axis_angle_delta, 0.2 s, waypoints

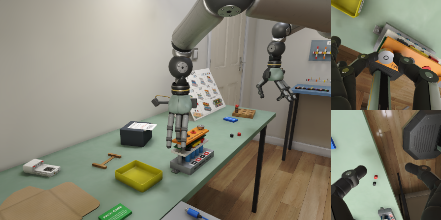R 448 -160 176, 0 -1 -100, -100 1 0, 62, tips 0 -41 138, 23 102 129, 0 39 140, -23 101 131. L 477 428 129, 0 0 -100, 58 -81 0, 20, tips 0 20 145, 23 -78 145, 0 -18 146, -23 -78 145. Base. Camera -48 949 428, 73 -63 -27, -66 -75 -1

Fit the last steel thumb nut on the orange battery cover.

right position: 0.0 0.0 0.0; rotation: 0.55 -0.83 -0.02 0.8; gripper: 6.2; thumb: 0.0 0.0 0.0; index: 0.0 0.0 0.0; middle: 0.0 0.1 0.0; ring: 0.0 0.2 -0.2
left position: 0.1 0.0 0.0; rotation: 0.00 0.00 -1.00 47.5; gripper: 0.5; thumb: 0.0 -1.5 -0.5; middle: 0.0 2.2 -1.0; ring: 0.0 0.0 0.0
base: 0.0 0.0 0.0
